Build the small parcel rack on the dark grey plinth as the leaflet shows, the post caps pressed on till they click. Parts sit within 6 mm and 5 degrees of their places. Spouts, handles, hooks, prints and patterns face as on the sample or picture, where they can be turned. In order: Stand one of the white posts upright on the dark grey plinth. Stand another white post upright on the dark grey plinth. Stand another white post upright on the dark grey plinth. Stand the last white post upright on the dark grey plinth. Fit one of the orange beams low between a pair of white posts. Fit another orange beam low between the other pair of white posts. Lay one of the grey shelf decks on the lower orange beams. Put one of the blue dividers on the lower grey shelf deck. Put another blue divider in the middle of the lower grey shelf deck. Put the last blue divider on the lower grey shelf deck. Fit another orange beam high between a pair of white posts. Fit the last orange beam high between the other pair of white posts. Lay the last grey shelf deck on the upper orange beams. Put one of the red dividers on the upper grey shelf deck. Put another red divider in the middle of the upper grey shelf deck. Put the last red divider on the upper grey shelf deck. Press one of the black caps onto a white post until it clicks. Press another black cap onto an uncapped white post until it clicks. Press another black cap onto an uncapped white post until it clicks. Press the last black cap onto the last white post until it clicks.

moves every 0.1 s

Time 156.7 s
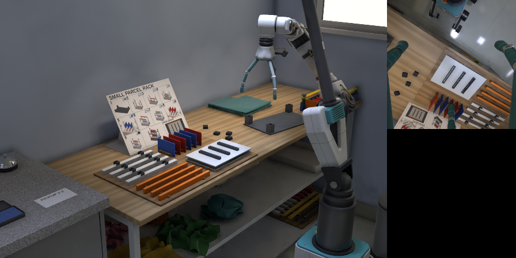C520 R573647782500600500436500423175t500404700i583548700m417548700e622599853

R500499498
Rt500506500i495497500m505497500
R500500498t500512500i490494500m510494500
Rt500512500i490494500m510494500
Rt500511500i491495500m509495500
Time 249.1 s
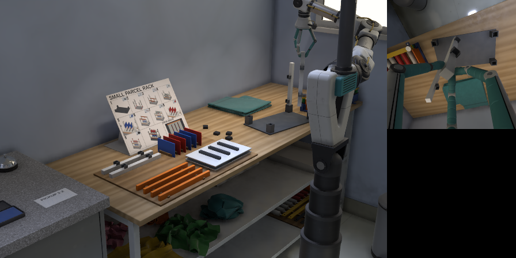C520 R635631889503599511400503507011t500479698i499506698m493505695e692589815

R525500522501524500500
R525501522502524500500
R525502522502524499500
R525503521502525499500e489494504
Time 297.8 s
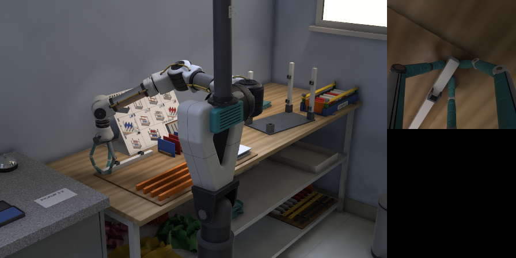C520 R401722741500600500426500567029t500479699i518510700m482511699e486614725

Rt500499500i495497500m504497500
Rt500499500i500500499m504497500
Ri501500500m504497500
Rm504497500
Rm504497500
R500499498500499500500m505496500
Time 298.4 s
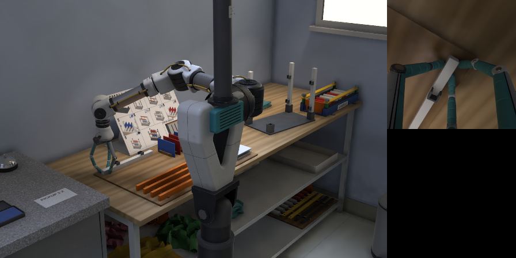C520 R401722741500600500426500567026t500478700i517510700m487509700e486614725

hold
Rm506496500
Rm506496499
Rm507495499
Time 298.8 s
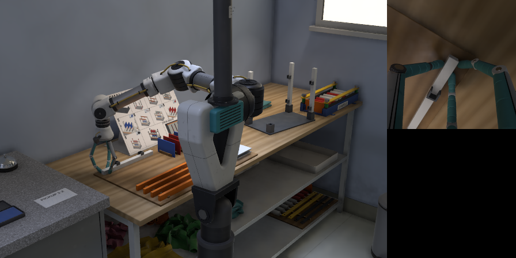C520 R401722741500600500425500566024t500477700i517510700m490507701e486614725

Rm507495499
hold
Rt500506499i494496498m507494497
Rt500519494i479487492m521486489
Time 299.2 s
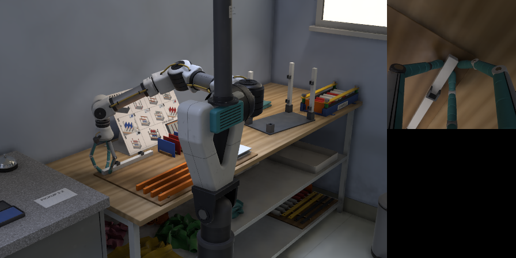C520 R401722741500600500425500566021t500476700i516509699m493506701e486614725

Rt500530488i466480483m535478479
Rt500534486i468480482m535474476
Ri472480483m532473477
Rm532472477
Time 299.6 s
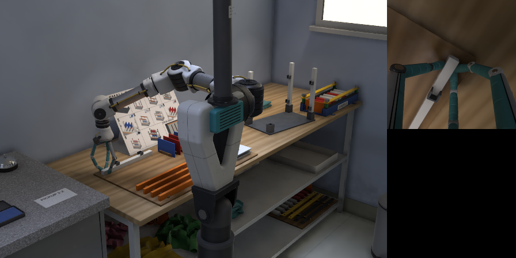C520 R401723741500600500425500566011t500480698i507506697m499506698e485614725

R501499499i473479484
Rm531471477
hold
Ri473479484m530470478
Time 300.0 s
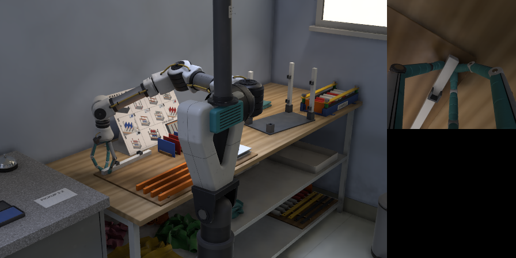C520 R401723741500600500425500566011t500480698i507506696m500506698e486614725

R500500498
Rm529469478
R500501498
hold
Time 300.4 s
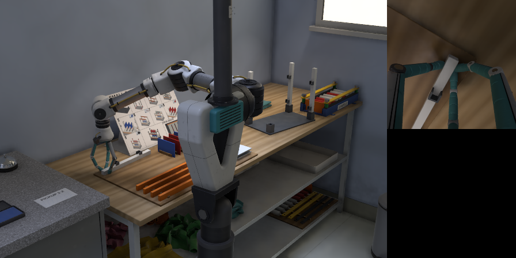C520 R401723741500600500425500566011t500479698i507505696m500506698e485614725

Ri474480484m527469478
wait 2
R501494499i474480485m526468478
R502486500
R503469501
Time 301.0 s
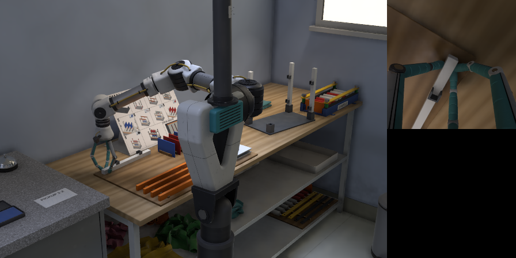C520 R402721742500600500425500566011t500479698i507505696m500505698e486614725

R504453503501500499500i475481486m525467479
R507441505502500499500e510468505
R509435509503500498500e509464503
R513433512504500496500i476481487e510464501
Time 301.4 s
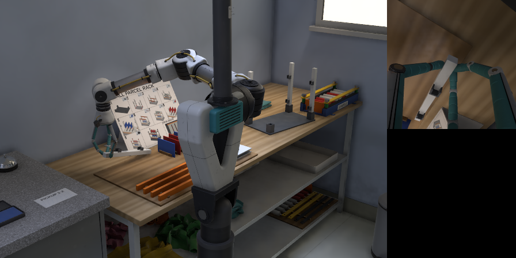C520 R404702744501600502425499566010t500478699i507505696m500505698e490603727

R515433514505500495500i470482483m526467478e509465499
R518435518507500493500
R519437520508500492500
R522441522510500491500m534477477
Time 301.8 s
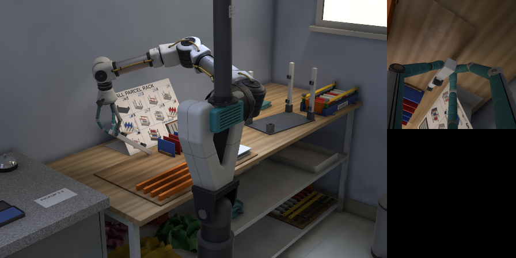C520 R410681751508599510425500566009t500478699i505505695m499505698e493592727

R523442524512501489500e501473491
R525444526514500488500m534476477e497472489
R524443525515500487500
R522442522515500486500
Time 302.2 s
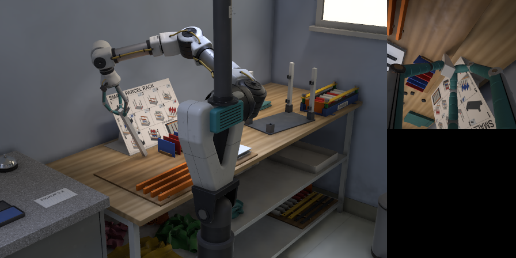C520 R418664760519596523425499566010t500479698i505505695m499505698e494582724

R519439518515501486500
R516437514513500488500e489478483
R516437512510500491500e495478486
R526447518503500498500e516479499
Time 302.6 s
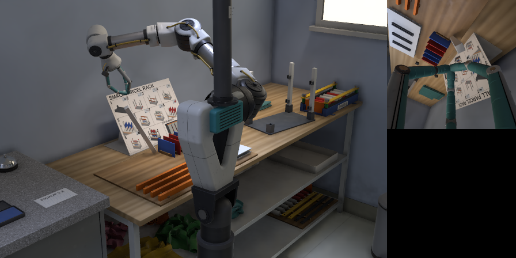C520 R425643767531588536425500566000t500492694i506499694m500499697e492573719

R539461527495500505500t500520492i469487484m535481477
R549477535488500510500
R545488532487500511500t500492505i502506505m498502502
R528495519491500508500t500493505
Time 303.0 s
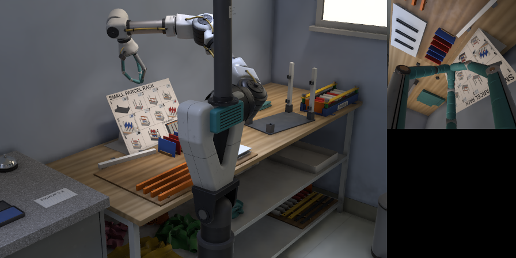C520 R440634778523594526425500566001t500489697i507501698m498500699e508570725

Rt500495504i500505503
Rt500501502i496500501
R498498496t500504500i496498500
Rt500505500i496497500
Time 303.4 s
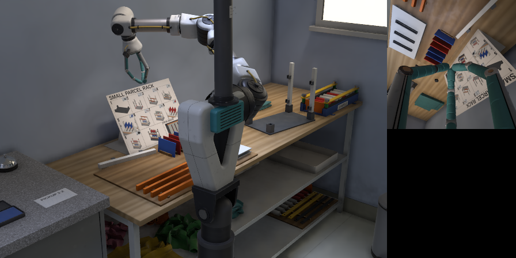C520 R440633779521595524425499566002t500489700i507504700m496501700e511570727

Rt500505500i495497499
Rt500501500i501501499m496503500
R498503497t500495500i506504499m492506500
R495508495499501501500t500488500i511507500m488508500
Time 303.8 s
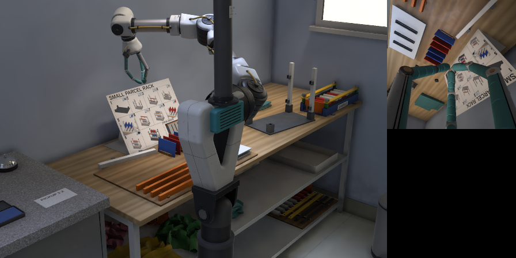C520 R440634779521595524425500566010t500488700i510506699m490506700e511571727

R487520492498502502500t500485500i514508500m486508500
R479532489497503503500t500486500i513508500m487507500
R472543485496504504500
R467550483495505505500e476525501
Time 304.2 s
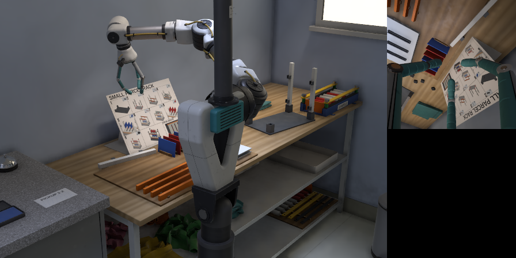C520 R433645775519596520427500569044t500472700i524514700m476514700e507575728

R466553482495505505500e474527500
R466555482495505506500e475527499
R466556481495505506500
R467556482495505506500
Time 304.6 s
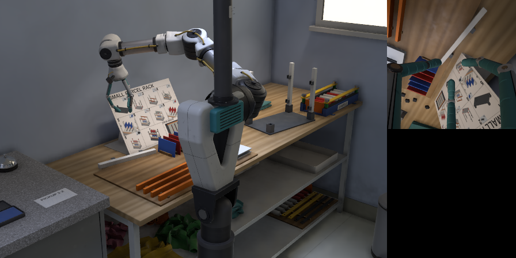C520 R421665769514598513432500573045t500471700i525515700m475514700e499584727

R467556482495505506500
R467556483495505506500
R468557483495505506500e472536492
R468557483496505506500
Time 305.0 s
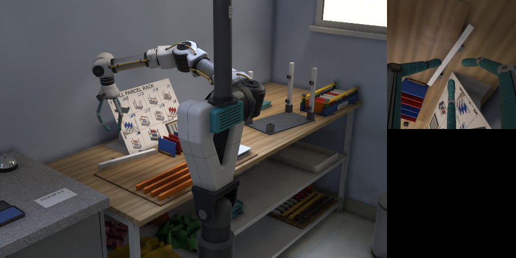C520 R409684763508599506436501577045t500471700i525515700m475514700e490595726

R469557483496504506500
R470558483496504506500
R474558485497504505500
R477556487497504505500e475542481
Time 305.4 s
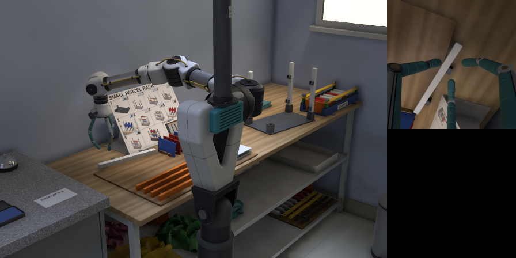C520 R399704758503600501440501580045t500471700i525515700m475514700e481609721

R485547491e479534482
R492534494e486526487
R498520497
hold
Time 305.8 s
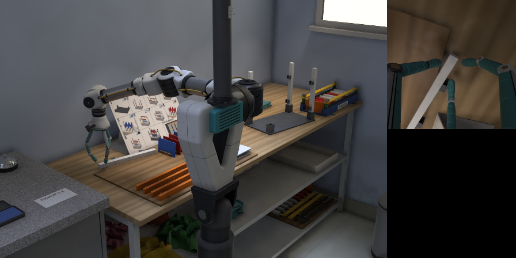C520 R395716756500600500442500581045t500471700i525515700m475514700e476618717

hold
hold
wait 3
R501498497
hold
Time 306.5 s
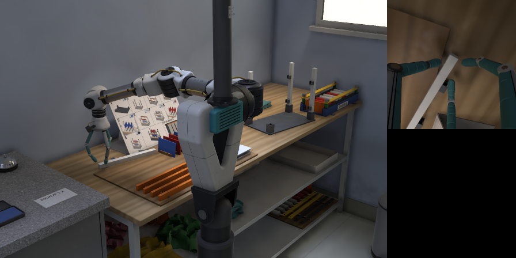C520 R395717756500600500442500581045t500471700i525515700m475514700e476618717

hold
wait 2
R502500498
R502502498
R502504498
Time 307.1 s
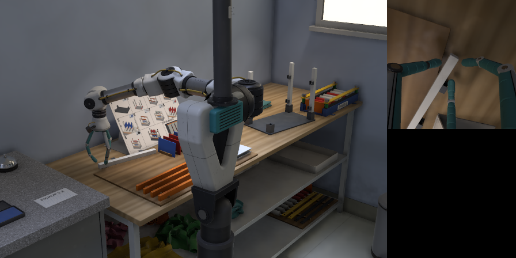C520 R396717756500600500442500581045t500471700i525515700m475514700e476618717

R501505498
R501505497
R501505498
R501504498
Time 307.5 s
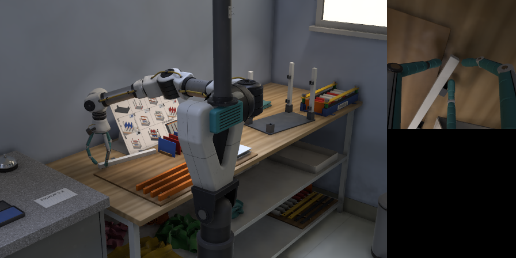C520 R396719756500600500442500581045t500471700i525515700m475514700e476620717

R501504498
R501504498
R501504498
R501503498
